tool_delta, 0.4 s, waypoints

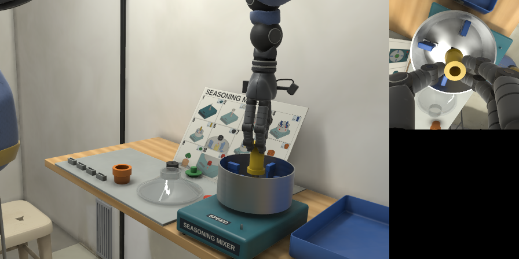R 175 294 1040, 1 100 -4, -40 -3 -92, 24, tips 0 -25 176, 15 22 179, -15 21 178. Base. Camera 523, 1 25 97, 100 -5 0

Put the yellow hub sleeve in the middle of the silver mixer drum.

R499500526500500500486t500514495i500487496m500491497
